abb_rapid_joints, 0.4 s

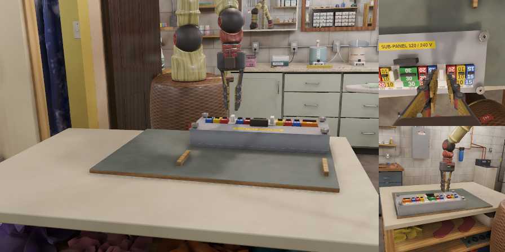R joints -9 5 39 94 1 41 30, 544 84 139, 0 1 -100, -38 -92 -1, 20. Torso joints 277. Camera 1852 -234 410, -96 12 -25, 13 99 -3
MoveAbsJ [-8.7,5.3,39.5,93.5,1.2,41.2,30.3], vmax, fine, tool0;
g_MoveTo 20.0;
Set_torso [277.0];

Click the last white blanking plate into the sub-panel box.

MoveAbsJ [-8.5,-1.0,34.7,95.0,1.5,50.8,30.1], vmax, fine, tool0;
g_MoveTo 60.0;
